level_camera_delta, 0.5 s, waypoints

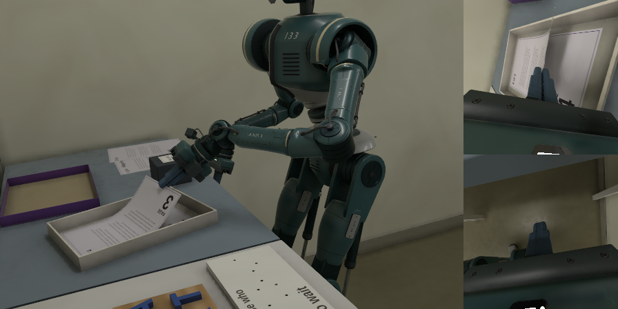R -125 668 1808, -34 93 -16, -40 1 92, 0. L -223 467 1335, -82 58 -3, 53 77 36, 1. Base. Camera 1385, -3 29 96, 100 9 0

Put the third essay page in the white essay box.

R500500500500500500501 L526556518504500495499 B500500500
